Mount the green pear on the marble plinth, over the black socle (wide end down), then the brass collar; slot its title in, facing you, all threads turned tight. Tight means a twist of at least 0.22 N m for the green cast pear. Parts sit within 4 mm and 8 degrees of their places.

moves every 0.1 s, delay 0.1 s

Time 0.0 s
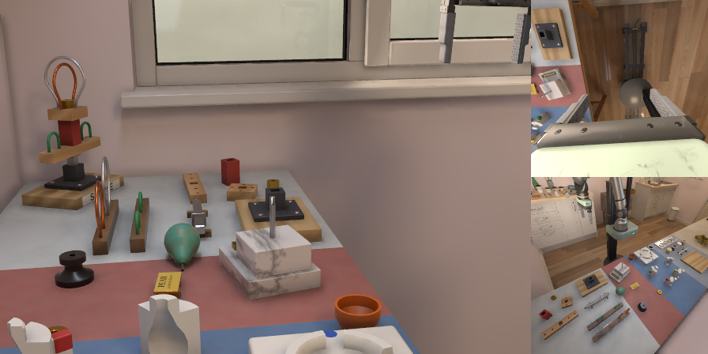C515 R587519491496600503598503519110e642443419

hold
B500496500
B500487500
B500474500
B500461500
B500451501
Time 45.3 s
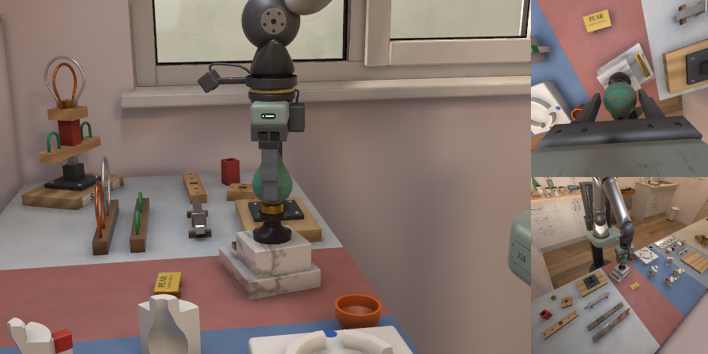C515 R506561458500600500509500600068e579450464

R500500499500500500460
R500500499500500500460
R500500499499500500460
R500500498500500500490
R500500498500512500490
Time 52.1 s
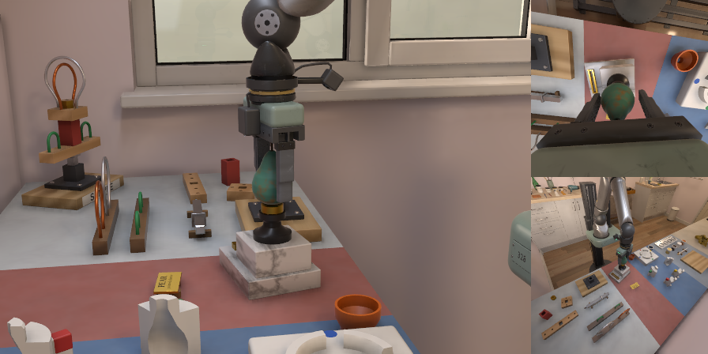C515 R506561458501600500555500416068e579449451

R500500499500448500500
R500500500500448500500
R500500500500448500500
R500500500500448500500
R500500500500448500500
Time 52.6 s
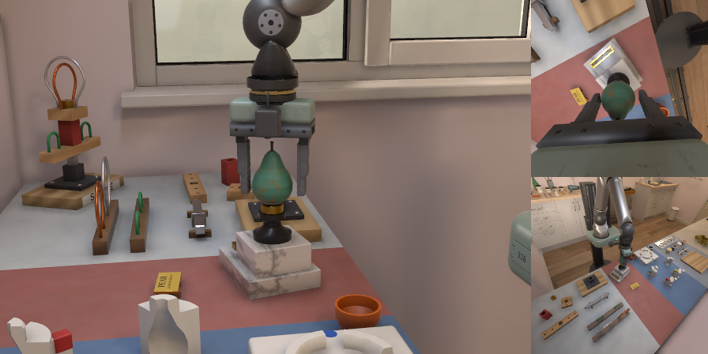C515 R506561458500600500600500501068e579449456

R500500500500448500500
R500500500500448500500
R500500500500448500500
R500500500500448500500
R500500500500451500500
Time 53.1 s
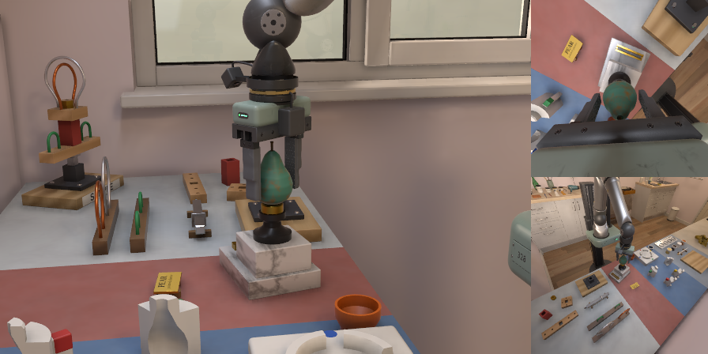C515 R506561458500600500553500585068e579449462

R500500500500470500500
R500500500500490500500
hold
hold
R500500500500501500460
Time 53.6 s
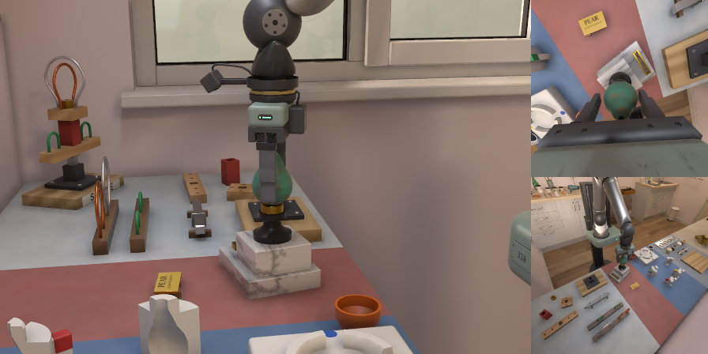C515 R506561458500600500518500598068e579449463

R500500500500500500460
R500500498499500500460
R500500498500500500490
R500500498500504500490
R500500498499523500490
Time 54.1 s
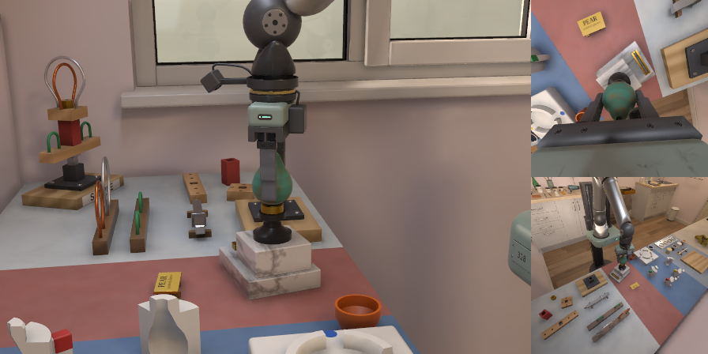C515 R506561459500600500520500598057e579449463

R500500498499543500500e500500488
R500500498500551500500
R500500499500553500500
R500500499500554500500
R501500499500554500500
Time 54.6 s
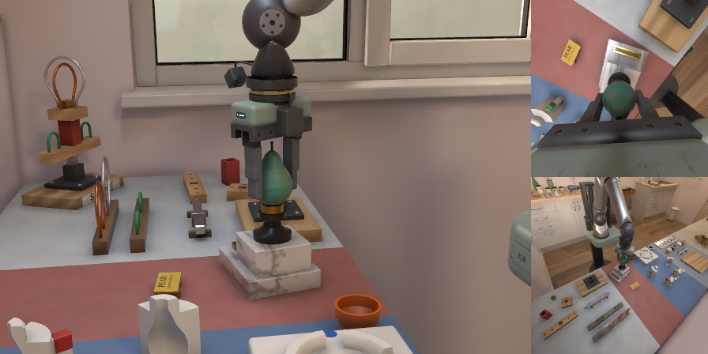C515 R506561458500600500586500551057e579449458

R501500499500553500500
R501500499500553500500
R501500499500553500500
R502500499500554501500
R502500499500553500500
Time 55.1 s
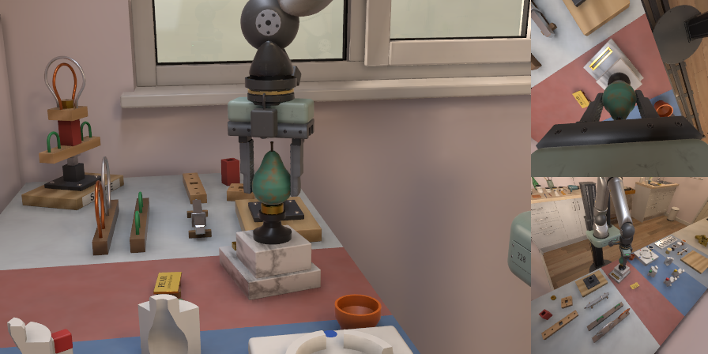C515 R505561458500600500589500454057e579450453

R502500499500553500500
R503500499500554500500
R503500499501554500500
R503500499501553500500
R503500499500553500500e500501485
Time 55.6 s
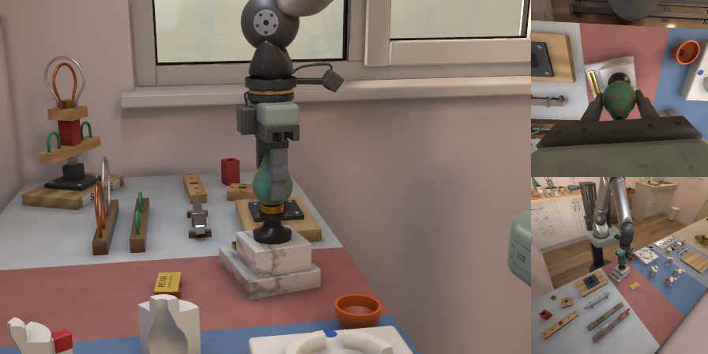C515 R505561459500600500508500400057e579450448

R503501498500553499500
R503500498500554499500
R503500498500553499500
R503500497500553499500
R503500497500553499500
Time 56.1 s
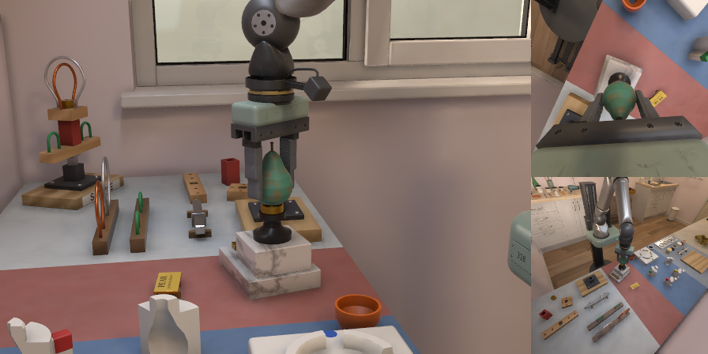C515 R505561459499600500420500441056e578451440

R502501497500553499500
R502501497500553499500
R502500497500553499500
R502500497499554500500
R501500497499554500500e497508479
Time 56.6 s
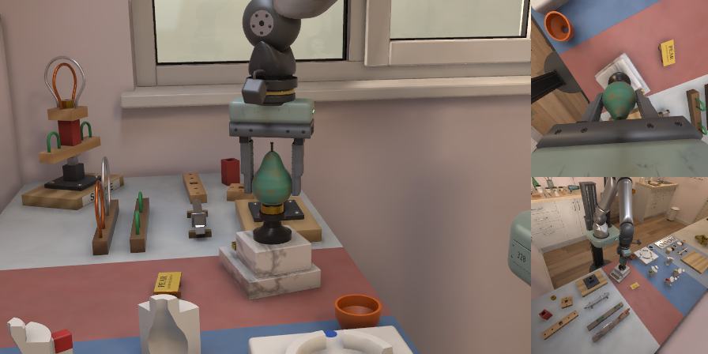C515 R506561459500600500407500537057e577453432

R501500497500553500500
R501500497500553499500
R500500497500553500500
R500500497500553500500
R500500498500553500500
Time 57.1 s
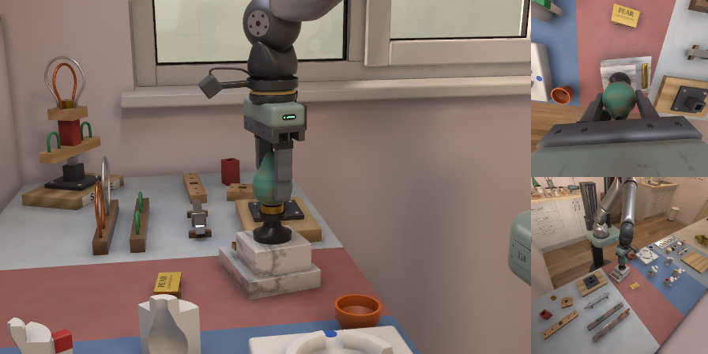C515 R506561459500600500483500599057e576459420

R500501498500549500500e495516475
R500500498500531500500
R500500498500511500500
hold
hold
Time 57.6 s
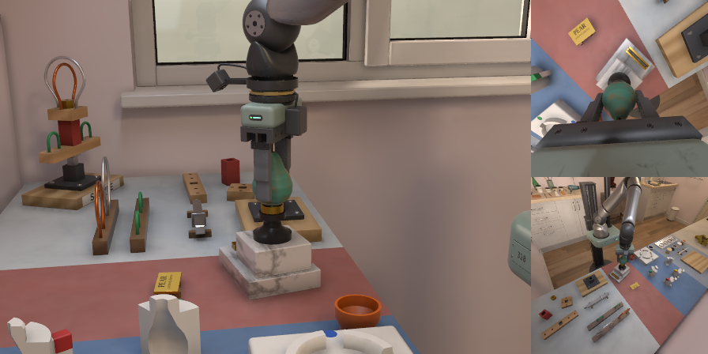C515 R506561459500600500540500592056e574463414

R500500500
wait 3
R500500499500496500512
R500500498500488500500
R500500499500472500500
R500500501500457500500
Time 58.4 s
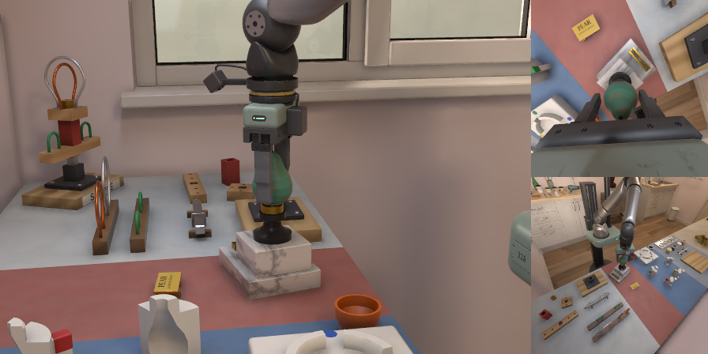C515 R506561458500600500518500598068e575461416

R500500501500450500500
R500500500500449500500
R500500500500449500500
R500500500500449500500
R500500500500450499500
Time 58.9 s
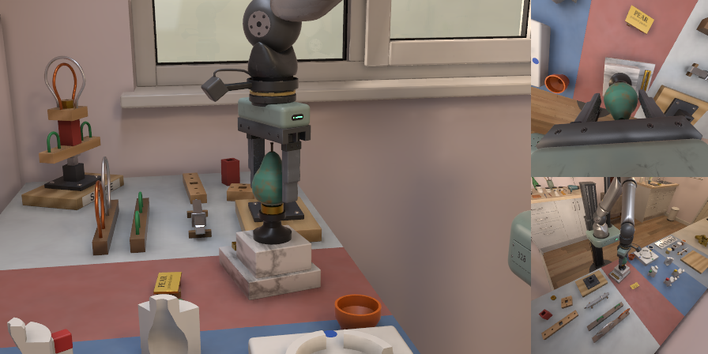C515 R506561458500600500429500570068e577455428

R500500500500449500500
R500500500499449500500
R501499500499450500500
R500500500500449500500
R500500500500449500500
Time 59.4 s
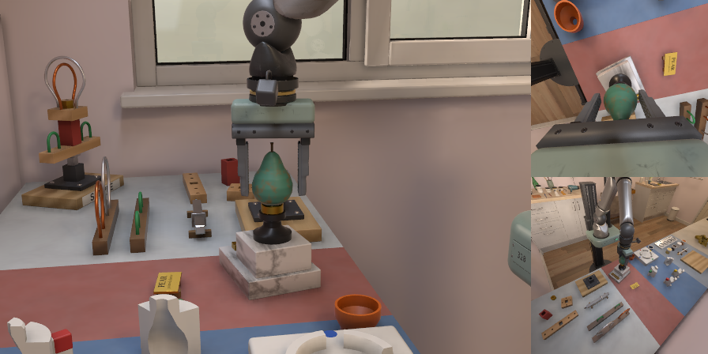C515 R506561458500600500402500480068e578452438

R500500500500449500500
R500500500500449500500
R500500500500449500500
R500500500500449500500
R500500500500449500500e500499507
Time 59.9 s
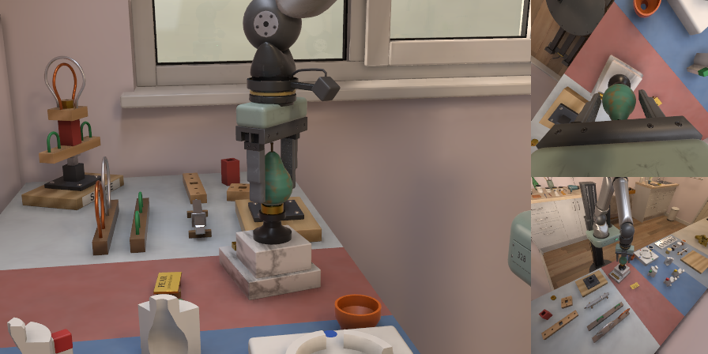C515 R506561458500600500462500408068e579450445

R500500500500449500500
R500500500500449500500
R500500500500449500500
R500500500500449500500
R500500500500449500500
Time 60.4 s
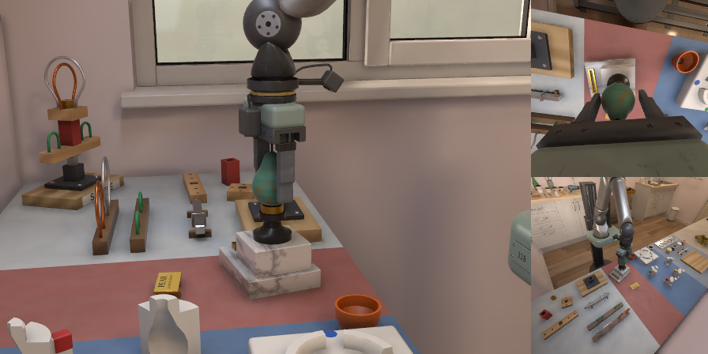C515 R506561458500600500556500417068e579449450

R500500500500449500500
R500500500500449500500
R500500500500449500500
R500500500500449500500
R500500500500449500500
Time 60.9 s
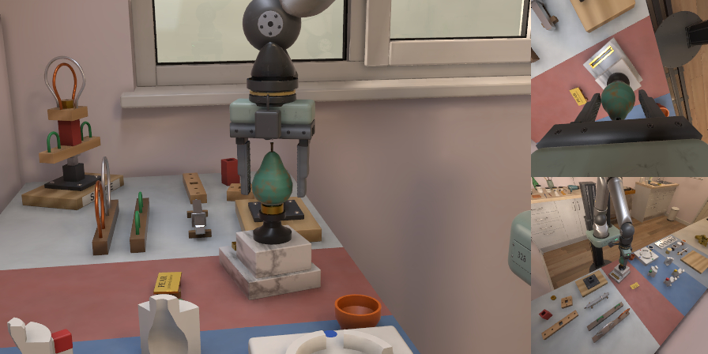C515 R506561458500600500600500500068e579449456

R500500500500449500500
R500500500500449500500
R500500500500449500500
R500500500500449500500
R500500500500453500500
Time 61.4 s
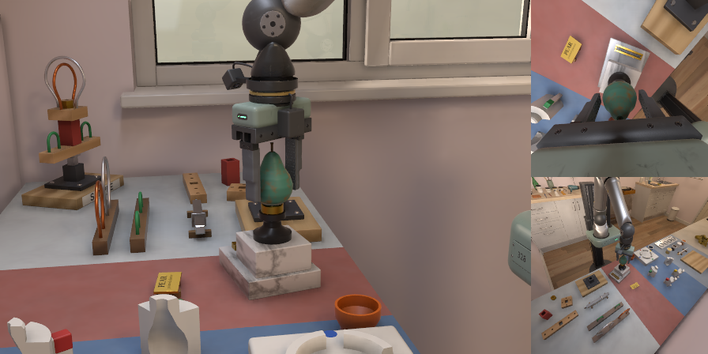C515 R506561458500600500555500583068e579449461

R500500500500471500500
R500500500499490500500
hold
hold
R500500500500500500460
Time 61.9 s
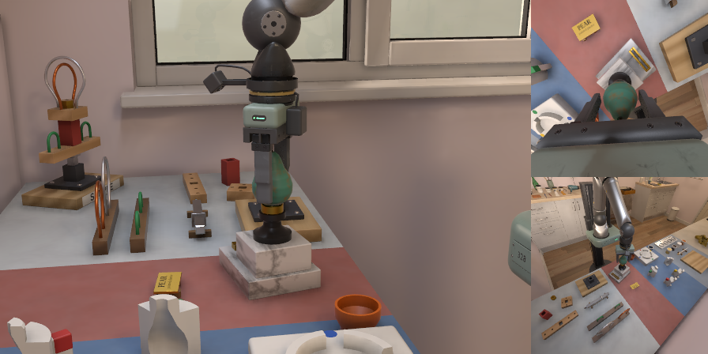C515 R506561458500600500531500595068e579450463

R500500500500500500460
R500500500500501500460
R500500499500500500490
R500500499500504500490
R500500499500522500490e500499491
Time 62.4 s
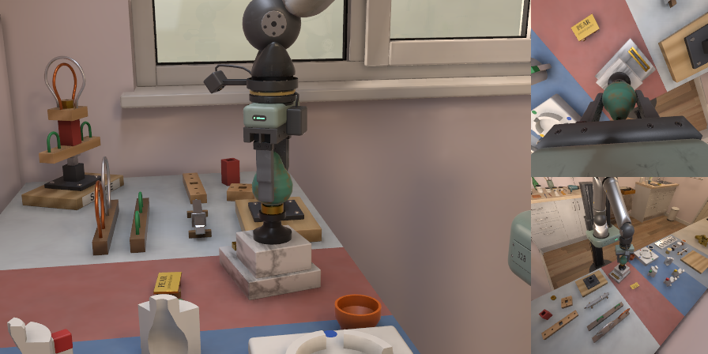C515 R506561459500600500534500594057e579449463

R500500499500541500500
R500500499500550500500
R500500499501552500500
R500500499501552500500
R501500500500552500500
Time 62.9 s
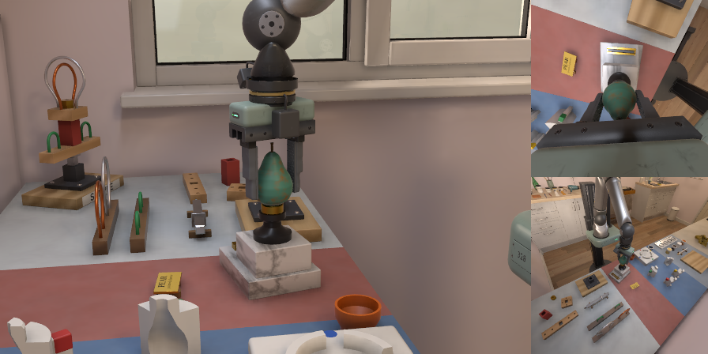C515 R506561458500600500595500532057e579449457

R501500500500552500500
R501500500500551500500
R502500500500551500500
R502500500500552500500
R502500500500552500500
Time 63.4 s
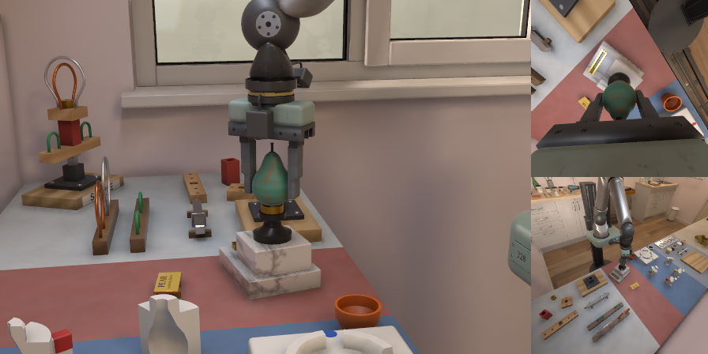C515 R505561458500600500579500438057e578449452

R503500499500552500500
R503500499500551499500
R503500499500551499500
R503500499500552499500
R504500498500552499500e500502485
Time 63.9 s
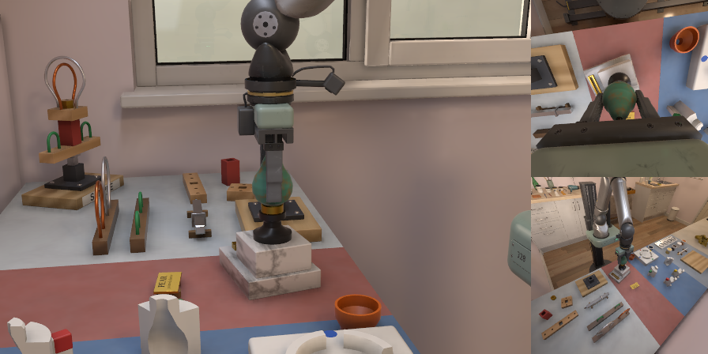C515 R505562459500600500491500400057e578450447

R504500498500552500500
R504500498500551500500
R504500498499551499500
R503500498499551499500
R503500498499552499500
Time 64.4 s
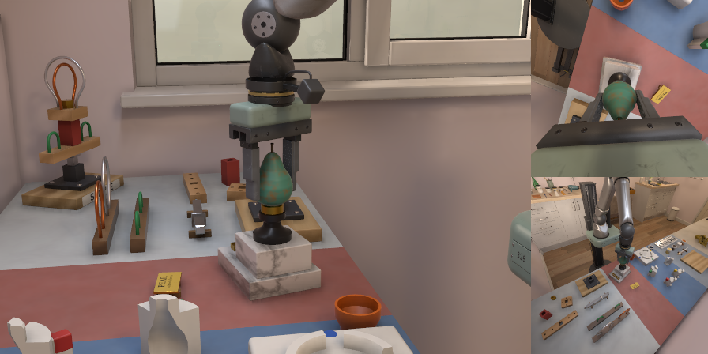C515 R505562459500600500412500452057e578451439

R503500498500552500500
R503500498500551500500
R502500498500551500500
R502500498500552500500e499506481
R501500498500551500500
